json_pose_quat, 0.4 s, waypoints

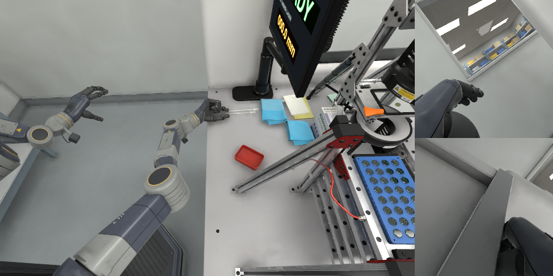R 751 33 10, 72 -67 -18, 68 73 0, 7, tips 15 31 124, 15 62 126, 6 44 71, -10 42 64, -21 39 58. L 398 379 88, 67 23 -71, -67 -24 -71, 96, tips 15 12 123, 21 -106 124, 4 -106 125, -13 -107 122, -28 -104 102. Camera 339 -355 666, 34 45 -83, 72 -69 -8
{"right": {"position": [0.751, 0.033, 0.010], "rotation": [0.598, 0.280, 0.714, -0.233], "gripper": 0.007, "thumb": [0.015, 0.031, 0.124], "index": [0.015, 0.062, 0.126], "middle": [0.006, 0.044, 0.071], "ring": [-0.010, 0.042, 0.064], "little": [-0.021, 0.039, 0.058]}, "left": {"position": [0.398, 0.379, 0.088], "rotation": [0.311, -0.756, 0.531, -0.222], "gripper": 0.096, "thumb": [0.015, 0.012, 0.123], "index": [0.021, -0.106, 0.124], "middle": [0.004, -0.106, 0.125], "ring": [-0.013, -0.107, 0.122], "little": [-0.028, -0.104, 0.102]}}

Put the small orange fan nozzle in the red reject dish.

{"right": {"position": [0.749, 0.035, 0.019], "gripper": 0.008, "thumb": [0.015, 0.030, 0.124], "index": [0.015, 0.063, 0.125], "middle": [0.006, 0.043, 0.074], "ring": [-0.010, 0.041, 0.066], "little": [-0.021, 0.039, 0.060]}}
